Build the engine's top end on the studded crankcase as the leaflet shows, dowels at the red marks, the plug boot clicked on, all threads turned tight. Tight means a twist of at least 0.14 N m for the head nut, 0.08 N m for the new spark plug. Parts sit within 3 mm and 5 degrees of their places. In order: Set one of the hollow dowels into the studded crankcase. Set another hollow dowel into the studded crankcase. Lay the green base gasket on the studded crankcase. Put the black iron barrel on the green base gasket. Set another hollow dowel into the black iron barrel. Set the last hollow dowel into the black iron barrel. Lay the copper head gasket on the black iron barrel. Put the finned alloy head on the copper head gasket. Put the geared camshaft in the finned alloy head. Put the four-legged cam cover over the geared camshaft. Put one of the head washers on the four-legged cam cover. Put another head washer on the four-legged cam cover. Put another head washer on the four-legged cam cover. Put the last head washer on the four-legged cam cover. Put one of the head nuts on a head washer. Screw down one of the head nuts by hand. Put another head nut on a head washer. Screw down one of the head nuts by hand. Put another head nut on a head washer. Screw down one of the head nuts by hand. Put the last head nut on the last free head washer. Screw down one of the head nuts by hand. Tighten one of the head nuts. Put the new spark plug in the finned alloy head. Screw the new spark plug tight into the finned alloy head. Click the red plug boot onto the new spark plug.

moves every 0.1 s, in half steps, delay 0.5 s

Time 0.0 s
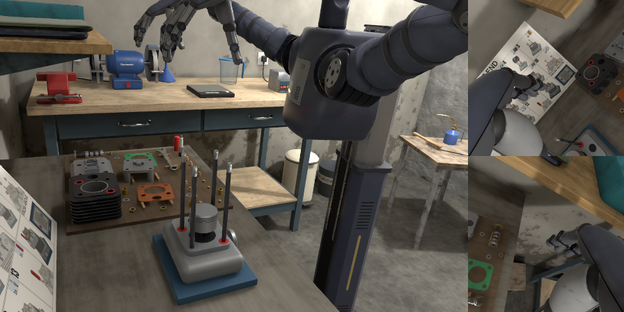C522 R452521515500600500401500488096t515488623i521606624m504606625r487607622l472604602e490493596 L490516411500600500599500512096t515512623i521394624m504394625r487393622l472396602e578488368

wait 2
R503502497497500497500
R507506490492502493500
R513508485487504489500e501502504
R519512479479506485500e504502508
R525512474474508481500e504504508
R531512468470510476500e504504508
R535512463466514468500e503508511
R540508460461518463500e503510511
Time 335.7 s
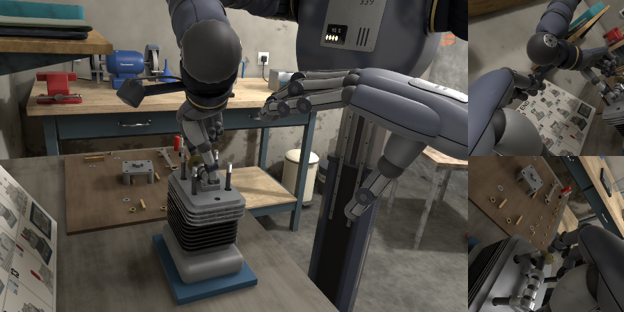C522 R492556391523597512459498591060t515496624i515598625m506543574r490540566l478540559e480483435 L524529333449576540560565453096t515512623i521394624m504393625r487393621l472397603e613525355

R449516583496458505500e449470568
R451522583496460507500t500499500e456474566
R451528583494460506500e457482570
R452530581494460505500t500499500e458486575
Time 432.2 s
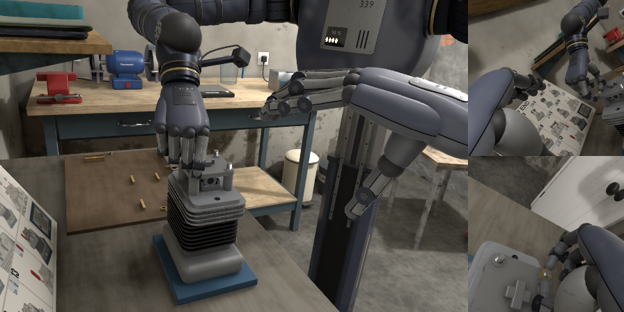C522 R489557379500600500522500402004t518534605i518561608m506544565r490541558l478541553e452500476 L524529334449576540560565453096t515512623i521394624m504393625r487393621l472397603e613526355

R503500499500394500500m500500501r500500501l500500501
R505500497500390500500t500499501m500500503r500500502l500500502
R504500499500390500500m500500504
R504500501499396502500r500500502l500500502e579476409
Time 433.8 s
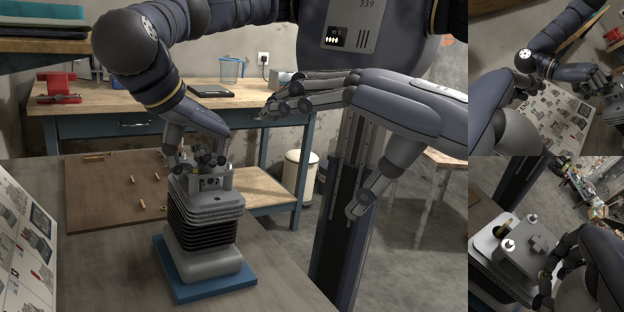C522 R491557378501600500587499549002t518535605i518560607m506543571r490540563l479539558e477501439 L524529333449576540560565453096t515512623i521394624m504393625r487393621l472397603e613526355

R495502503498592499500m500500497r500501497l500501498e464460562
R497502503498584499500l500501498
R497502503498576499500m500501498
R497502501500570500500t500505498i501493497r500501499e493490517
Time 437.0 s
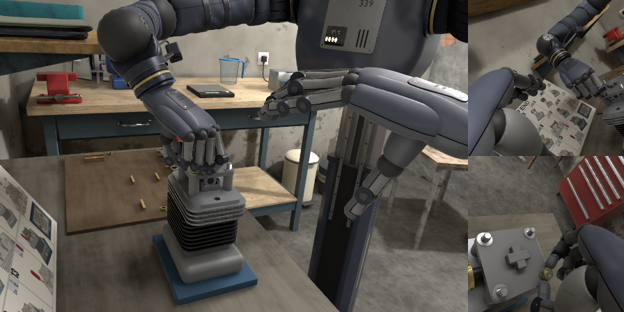C522 R489557379500600500596500471007t518531606i518564608m506543574r490540566l479539560e460504460 L523529334449576540560564453096t515512623i521394624m504393625r487393621l472397603e613526355

Ri500496500
R497500501501508503500t500500499i500500499
R496500501499542502500t500502498i500498498m500500498r500500498l500501498e463498526
R496502501499572502500t500503498i500497498m500500497r500500497l501500497
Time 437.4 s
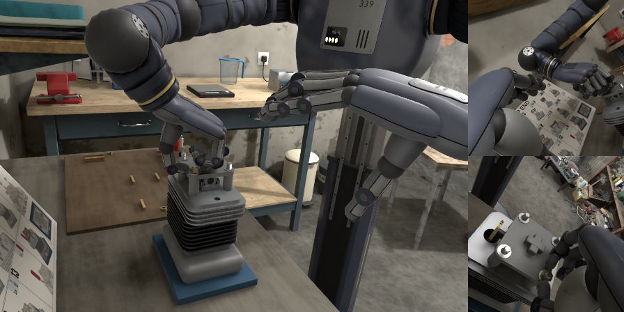C522 R491557378501600499588499548007t518531606i518563608m506543574r490540566l479539560e476501440 L524529333449576540560565453096t515512623i521394624m504393625r487393621l472397603e613526355

R494500500499594502500t500502499i500498499m500500497
R494500500500606500500t501502499i501497498m500500497r500500497l500500497
R495498503500612500500t501503499i501495498m500500497r500500497l500500497e420510603
R495498503500614500500i501494497m500500497
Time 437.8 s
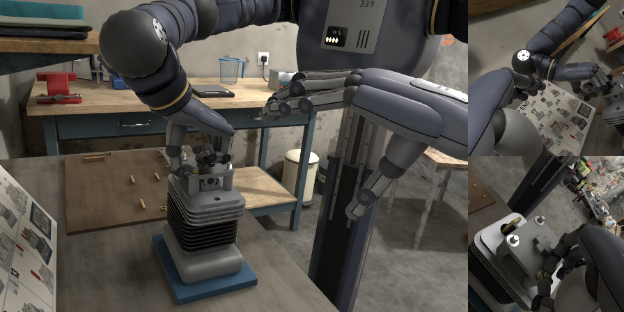C522 R491557379501600500575499566003t518533606i518559608m506543574r490540566l479539560e482500435 L524529333449576540560565453096t515512623i521394624m504393625r487393621l472397603e613526355

R495498503498608499500t501504499m500500497r499500497l500501498
R497498503496596499500t500505498i501493496m500500497l500501498e457478577
R497498503498588499500m500500497r500501497l500501498
R497498501498582499500t501506498i502491496r500501498l500501498e477456539
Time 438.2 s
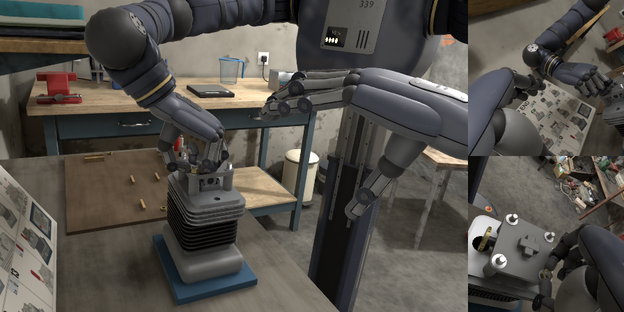C522 R490557378500600500600500508002t518534605i518560607m506543570r491540562l479539557e467503450 L524529333449576540560565453096t515512623i521394624m504393625r487393621l472397603e613526355

R497498501498574499500m500501498
R497498501498566499500t501504499i501494498e492494520
R497498501498556499500t500501499i500499499m500500501r500500501l500500501
R497498501498536499500t499499499i499502499l500499501
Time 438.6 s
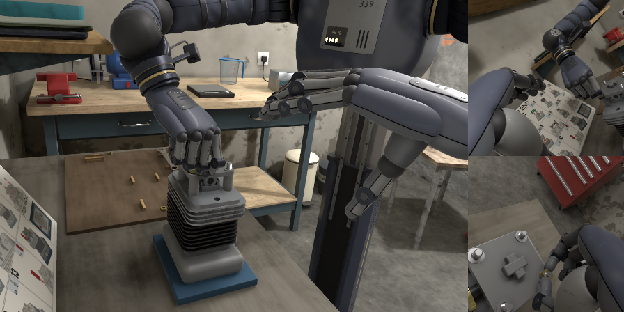C522 R490557379499600501581501442001t518535605i518560607m507543567r490540559l479540554e455501469 L524529333449576540560565453096t515512623i521394624m504393625r487393621l472397603e613526355

R498500499497500501500t499497500i499503500
R498500499500470500500i499502499
R500500500500446500500t500498500
R500500500500432500500i500501500
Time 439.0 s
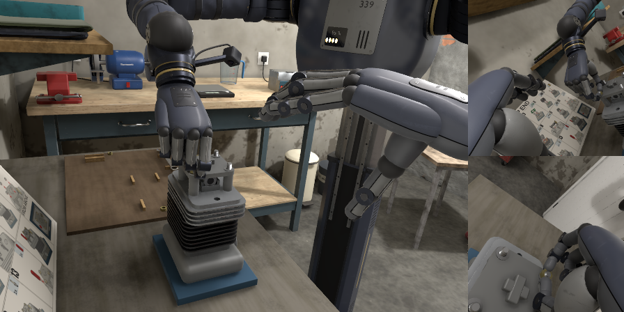C522 R490557379500600501530501405001t518535606i519559608m507544564r490541557l478541552e452495474 L524529333449576540560565453096t515512623i521394624m504393625r487393621l472397603e613526355

R500500500500426500500
R503500499500420500500m500500501r500499501l501500501e521540465
R503500499500414500500
R503500499500404500500r500500501
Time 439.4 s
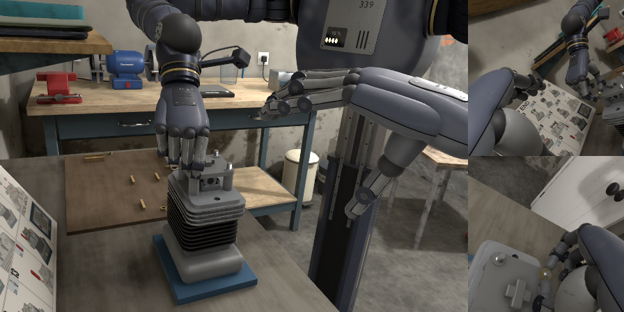C522 R489557379500600500526500403005t517533605i518562608m506544565r490541558l478540553e452496475 L524529334449576540560565453096t515512623i521394624m504393625r487393621l472397603e613526355

R503500499498394499500
R503500499498390499500e563488400
R503500499500390500500t500499501m500500503r500500502l500500502
R504498499499396502500m500500506r500500504l500499503
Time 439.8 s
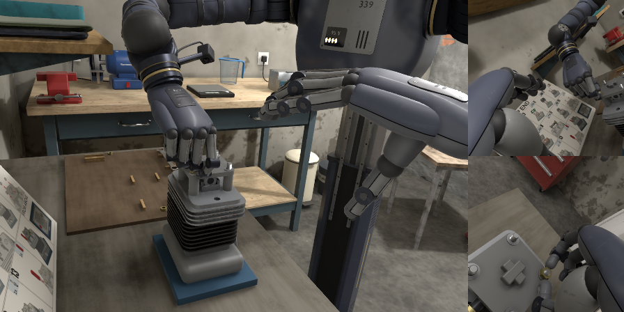C522 R489557379500600500572500431006t517532605i518563608m506544565r490540558l478540553e454501470 L524529334449576540560565453096t515512623i521394624m504393625r487393621l472397603e613526355

R504498501501408503500t501503501m500500508r500500506l500499506
R501498503501430503500t501501500i500498499m500500505l500499504
R499500502501454503500t501504499i501496498m500500501r500500501l500500501
R497500501499490504500t500506497i501493497m500500497r500500497l501500497
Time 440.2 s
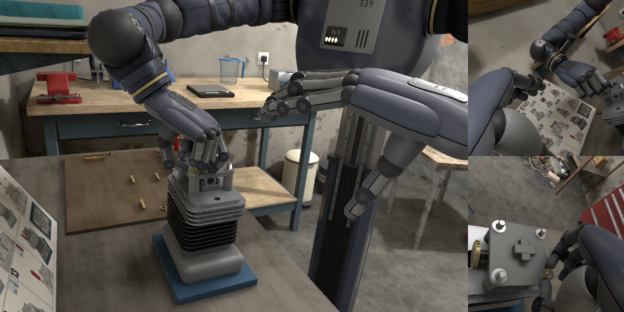C522 R490557379501600500600499500006t517532605i518563608m506544566r490540559l479540554e465503453 L523529334449576540560565453096t515512623i521394624m504393625r487393621l472397603e613526355

R497500501499526504500t500507496i501493497l501501497
R496500501501560503500t501507497m500500497r500500497e451504541
R494502500502584501500t501506498m500500497r500500497l501501498
R493502502500600500500t501507497i501494498m500500497l500500498
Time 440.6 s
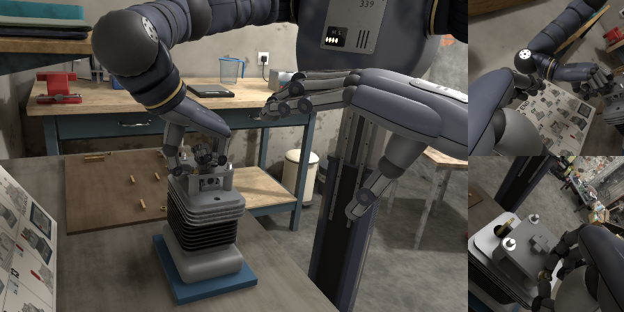C522 R491557379502600500578499562005t518533606i518563608m507543574r490540565l478539559e480500436 L524529333449576540560565453096t515512623i521394624m504393625r487393621l472397603e613526355

R493502502499608502500m500500497r500500497l500500498e418518600
R492502504500610500500t500507497i501493497m500500497l500500498
R494502505500610500500m500500497r499501497l500501498e437498600
R497502503500602500500m500500497l500501498e451480583
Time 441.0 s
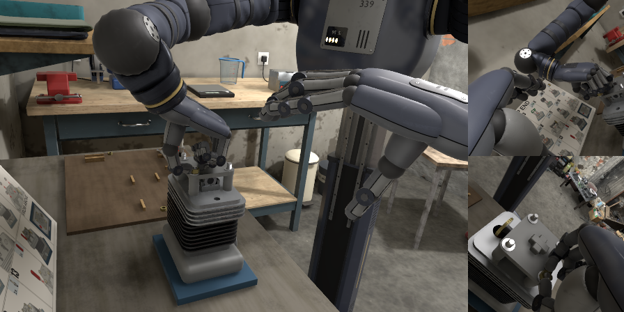C522 R491557378500600500586500550002t518534605i518560606m507543570r490540562l479540556e477501439 L524529333449576540560565453096t515512623i521394624m504393625r487393621l472397603e613526355

R497502503498590499500e463466564
R497502503498582499500
R497502503498576499500m500501499r500502499l500501499
R499502502500572500500t500505498r500501499e492490520
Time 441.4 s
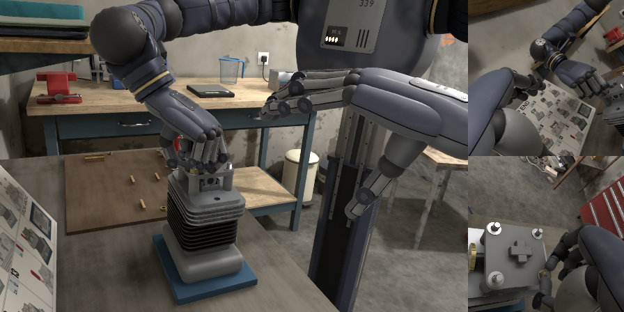C522 R490557378500600501597500476001t518536605i518560607m507543567r491540559l479540554e461504458 L524529333449576540560565453096t515512623i521394624m504393625r487393621l472397603e613525355

R497502501500560500500t500502499i501497498
R497502501498548499500t500499500i500501500m500499501r500499501l500499501
R498502499497530501500t500498500i500502500r500499501
Rt500497500i499503500
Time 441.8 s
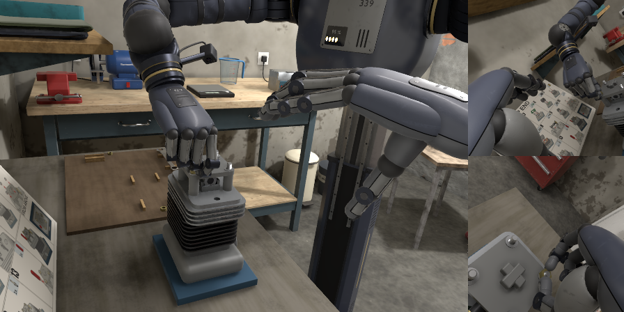C522 R490557379500600501559501419001t518536605i518560607m507543564r490541557l478541552e453498472 L524529334449576540560565453096t515512623i521394624m504393625r487393621l472397603e613525355

R501500498500502500500
hold
hold
hold
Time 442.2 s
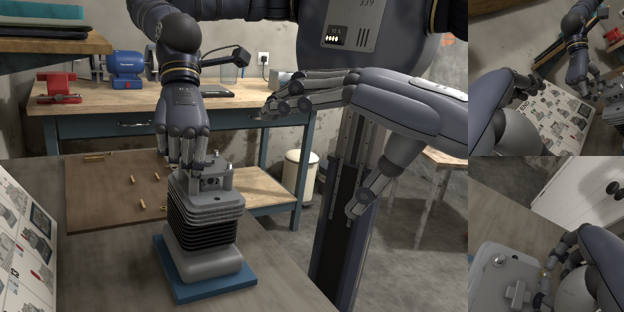C522 R489557379501600500517500401002t518536605i518560607m507544563r490542556l478542551e452497475 L524529334449576540560565453096t515512623i521394624m504393625r487393621l472397603e613525355

hold
R499500502500484500500i500499500
R499500502500464500500t500499501m500500504r500500503l501500502
R500500500500448500500i500500501m500500506r500500504l500500503
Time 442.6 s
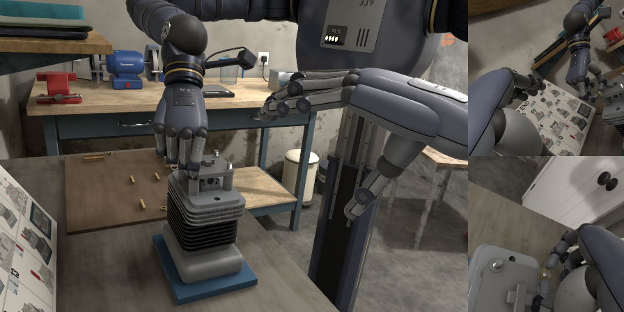C522 R489557379500600500512500401005t518533605i518563607m507543564r490541557l478541552e452497475 L523529333449576540560565453096t515512623i521394624m504393625r487393621l472397603e613525355

R500500500500436500500t500498501m500500506r500499503l501499503
R500500500500428500500m500500506r500499505l500500502
R501500498500422500500l500500502e518538468
R503500499500416500500r500501503l500500502
R502502501500408500500r500500502
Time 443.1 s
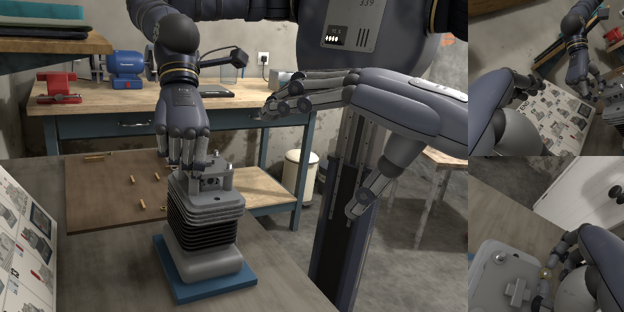C522 R489557379500600500529500404006t518532606i518563607m507543566r490541559l478541553e452496475 L524529334449576540560565453096t515512623i521394624m504393625r487393621l472397603e613525355

R503500499500396500500l500500502
R504500499500388500500r500500501
R504500499500388500500l501500501e575480394
R504500499500392500500l501499501
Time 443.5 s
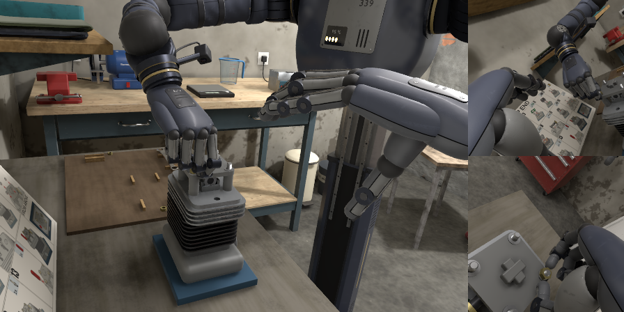C522 R489557379500600500575500434007t518531606i518564608m507543573r490540564l478540556e454501471 L524529334449576540560565453096t515512623i521394624m504393625r487393621l472397603e613525355

R502498501499398502500t500501500i500499500m500501501
R501498503499416502500t500505500i501495500
R501500504501442504500t500502499i500498499
R497500503501476504500t500504498i500496498m500500498r500500499l500500499
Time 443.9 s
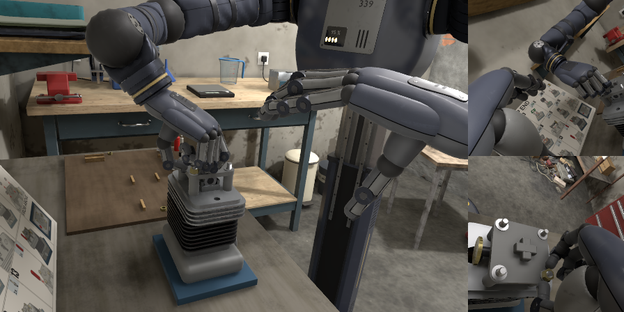C522 R490557379501600500600499506008t518531606i518563608m507543573r490540565l478540558e464504454 L523529334449576540560564453096t515512623i521394624m504393625r487393621l472397603e613526355

R495500503501512503500t500506497i501495497m500500497r500500497l500500497
R493502502499548502500t500508497i501494497m500500497l501500497e460502527
R493502502499578502500t501508497i501494498m500500497r500500497
R493502502501598503500m500500497r500500497l501501498
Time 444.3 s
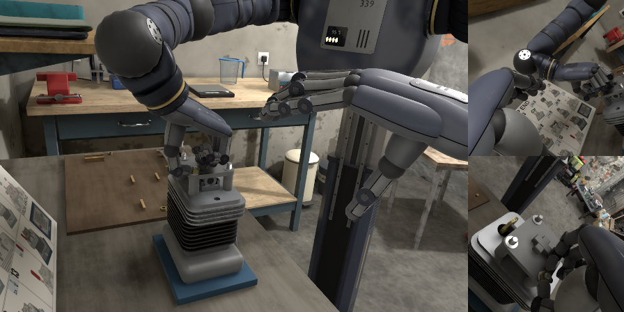C522 R491557379502600500574499568005t518533607i518561608m507544574r490540566l479539559e480500436 L524529333449576540560565453096t515512623i521394624m504393625r487393621l472397603e613526355

R493502502500608500500m500500497l500500498
R492502504500614500500i501493497m500500497r500500497l500500498e418518608
R492502504500616500500m500500497r500500497l500500498
R494502505500610500500e443494595
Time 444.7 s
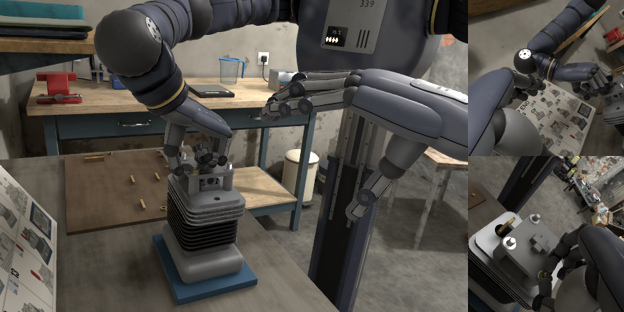C522 R491557378500600500584500554002t517535605i518559606m507544571r490540563l479539557e480500437 L524529333449576540560565453096t515512623i521394624m504393625r487393621l472397603e613526355

R496502505498598499500i502492496m500500497r500501498l500501498
R496502505498590499500
R496502505498584499500
R498502506498578499500m500501498r499501499l500501499
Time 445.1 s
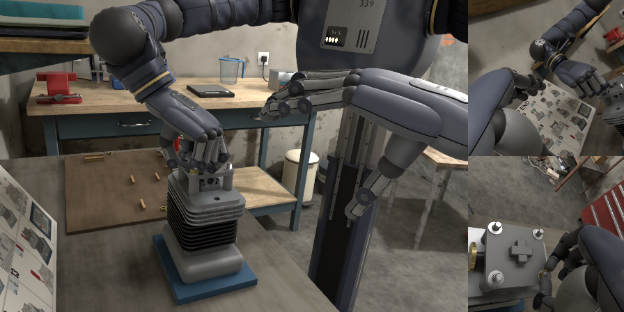C522 R490557378500600501597500477001t518536606i518560607m507544567r490540560l479540554e463504455 L524529333449576540560565453096t515512623i521394624m504393625r487393621l472397603e613526355

R499502504499570497500t500503499i500495498m500501499r500501499e495504517
R499502504499556497500t500501500i500499500m500500501r500500501l500500501
R499502502t500499500i500501500r500499501l500499501
R499502502500490500500t500497501i500503500
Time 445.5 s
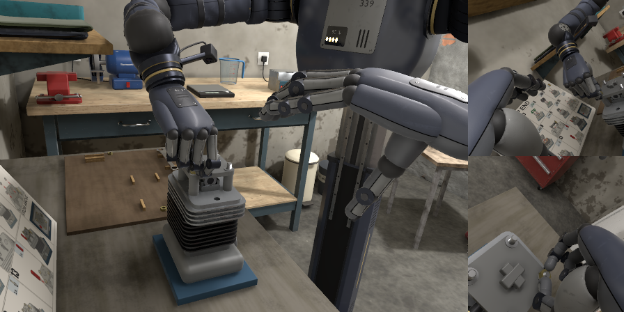C522 R489557378500600501559501419001t518536605i519560607m507544564r491541557l479541552e454501472 L524529333449576540560565453096t515512623i521394624m504393625r487393621l472397603e613526355

R501502503500460500500t500497501
R500500500500440500500t500498500
R500500500500428500500
R501500498498422499500
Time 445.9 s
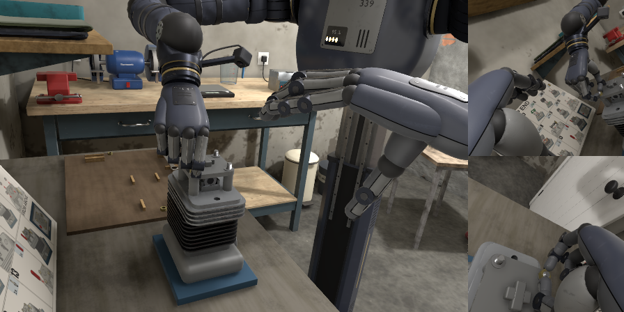C522 R489557379500600500517500402002t518536606i519560608m507544564r490541557l478541552e452500476 L524529334449576540560565453096t515512623i521394624m504393625r487393621l472397603e613526355

R503498499498414499500e527538454
R504500499500412500500t500503501i499500500m499499510r500500508l501499507
R504500499500426500500t500502500i500497499m499499509
R503498499498448499500t500505498i500495498m500500505r500501504l501500504
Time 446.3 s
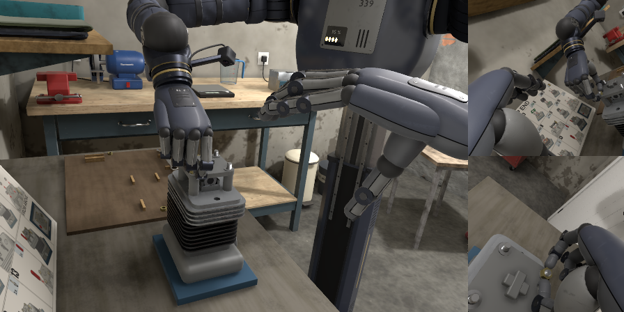C522 R489557379500600501548501412006t518533606i519563608m507544564r490540558l478540552e452500475 L523529334449576540560565453096t515512623i521394624m504393625r487393621l472397603e613526355

R500498500500484500500t500507496i501492496m500500497r500500497l500500498
R499500502500518500500m500500497r500500497l501500497
R497500501499546502500t501507497i501494497m500500497r500500497
R497500501499566502500m500500497r500500497l501501498e471492552
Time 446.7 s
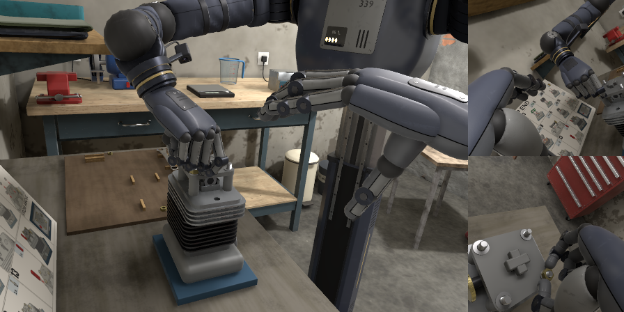C522 R490557379500600500590500457004t518534606i518563608m506543570r490540562l479539556e458506466 L524529333449576540560565453096t515512623i521394624m504393625r487393621l472397603e613526355

R497500501500578500500i501493497m500500497l500500498
R497500501500584500500m500500497r500500497l500500498
R497500501500582500500m500500497r500501497l500500498
R497500501500574500500t500505498i501495498m500500498r500501499
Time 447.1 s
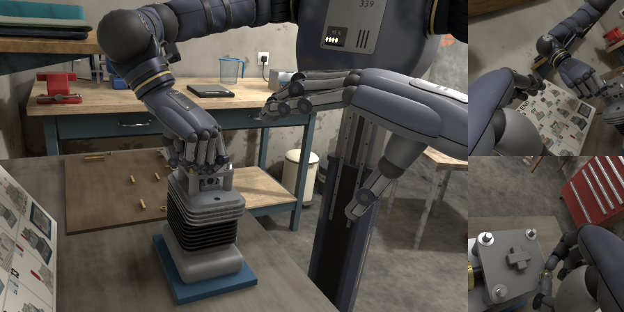C522 R490557379501600500594500465001t518536605i518560607m506543570r490540562l479539556e460507462 L524529333449576540560565453096t515512623i521394624m504393625r487393621l472397603e613526355

R497500501499556497500t500502499i500498499m500500501r500500501l500500501
R498500499499538497500t500499500i500501500m500500502
R498500499500520500500t501498500i500502500
Rt501497500i500503500e498490499
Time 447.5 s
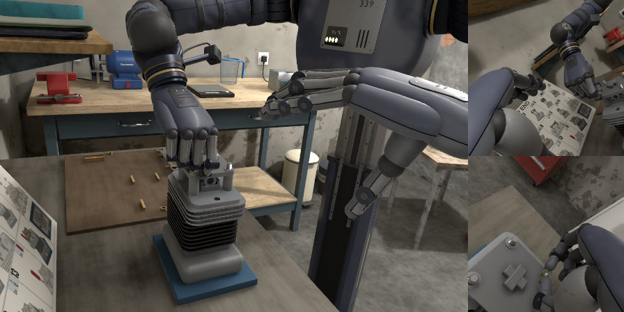C522 R490557379499600500555501416001t518536606i518561607m506543566r490540559l479540553e454505473 L524529334449576540560565453096t515512623i521394624m504393625r487393621l472397603e613526355

hold
Rt500499500i500501500
Rt500498500m500500503r500500502l500500502
Rt500498500m500500505r500499503l500500503
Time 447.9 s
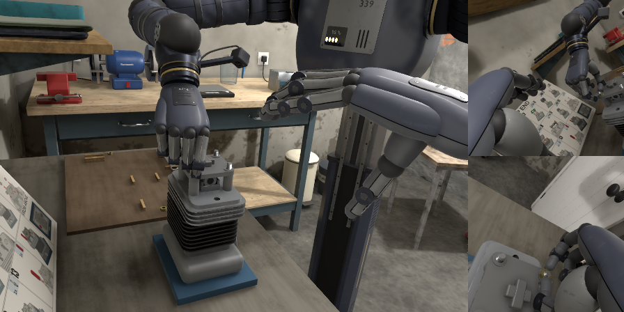C522 R489557379501600500521499402002t517535606i518562607m506543566r491540559l479540554e452503477 L524529334449576540560565453096t515512623i521394624m504393625r487393621l472397603e613526355

Rt500497500m500500506r500498503l500500503
Rr500500502
Rt499499501m500501503r500500502l500500502
hold
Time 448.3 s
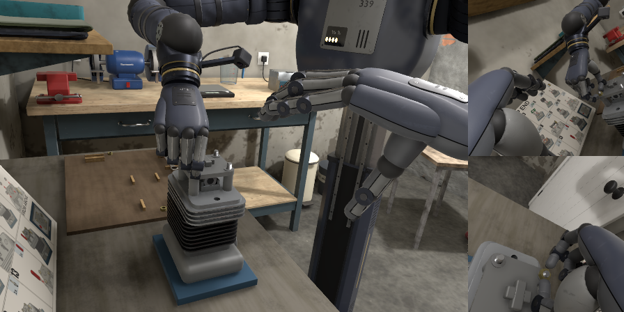C522 R489557379500600500520500402006t518533606i518564607m506543567r491540559l479540554e452502476 L524529333449576540560565453096t515512623i521394624m504393625r487393621l472397603e613526355

R500498500r500500502
R501484503500498500500l500500501
R500466508500494500500r499501502l501499501
R493454521500486500500
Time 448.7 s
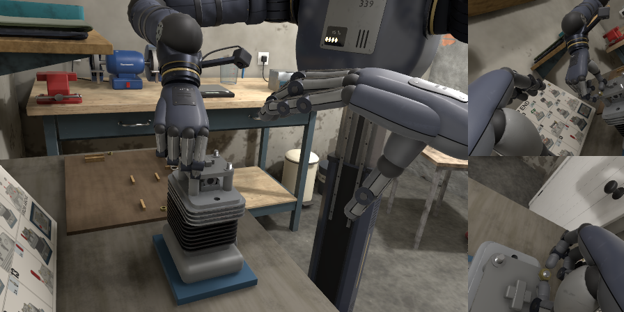C522 R489557379500600500520500402008t518530606i518564607m506543573r491539563l478540557e452502476 L524529334449576540560565453096t515512623i521394624m504393625r487393621l472397603e613526355

R491452535500476500500t500499500
R490470551500472500500
R489490562500472500500
R490506566502474501500
R490514564503476499500i499501501
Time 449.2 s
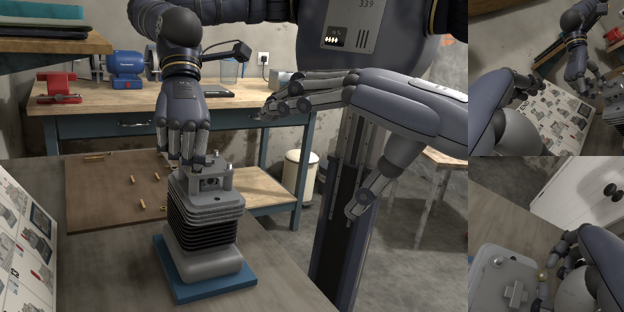C522 R489553380500600500522500402009t517530607i518564607m506544574r490540565l478539559e452500477 L524529333449576540560565453096t515512623i521394624m504393625r487393621l472397603e613526355

R492520565501478498500
R491524568500478500500
R490528579500476500500
R489534589503472499500t500499500
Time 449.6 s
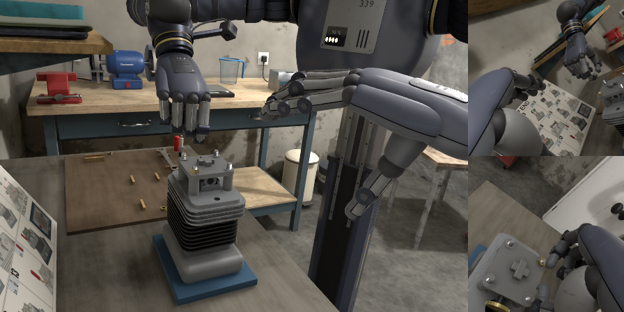C522 R487547390500600500540500408010t517529607i518564607m506544574r490540566l479539560e449497486 L524529333449576540560565453096t515512623i521394624m504393625r487393621l472397603e613526355

R490536593503472499500
R491538596500472500500e510496576
R491538596500472500500
R492538594500474500500i500501500
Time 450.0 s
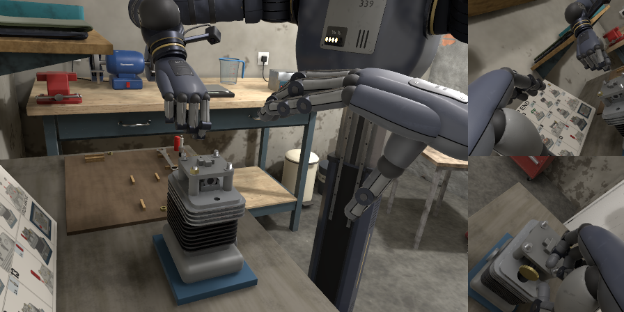C522 R486551404500600500555500417010t517529607i517565608m506544574r490540566l479539560e448499499 L524529333449576540560565453096t515512623i521394624m504393625r487393621l472397603e613526355

R492540594502474501500
R494540594502474501500
R494542594501476498500
R494544592501480498500t500499500
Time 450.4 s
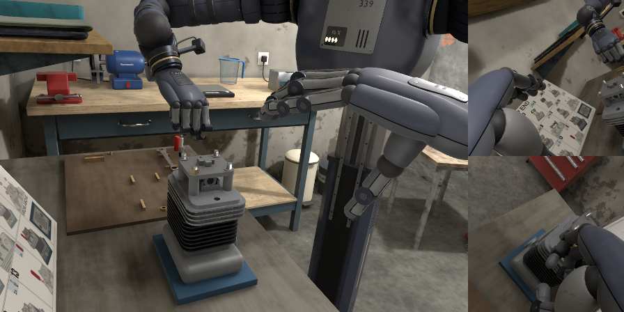C522 R483559424500600500571500430011t517529607i517565608m506544574r490540566l479539560e449500516 L523529334449576540560565453096t515512623i521394624m504393625r487393621l472397603e613526355

R494546592502482501500
R497546591502482501500
R499548590500484500500i500500499
R497550589500486500500i500501499
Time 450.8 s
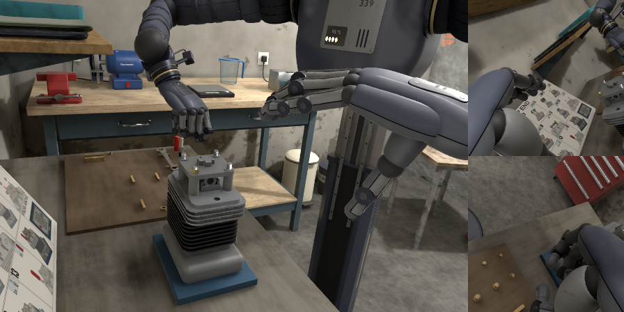C522 R482567445500600500584500445011t517528607i517566608m506544574r490540566l479539560e454499532 L524529334449576540560565453096t515512623i521394624m504393625r487393621l472397603e613525355

R497550589502488501500
R499550584500490500500
R499552569500490500500
R500550552
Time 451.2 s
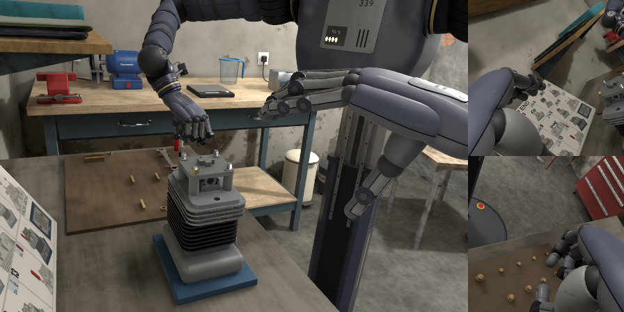C522 R481576463500600500590500457012t517528607i517566608m506544574r490540566l479539560e459496543 L524529334449576540560565453096t515512623i521394624m504393625r487393621l472397603e613525355

R500544527502496501500
R501536511
R499520502
R500506500500500500500
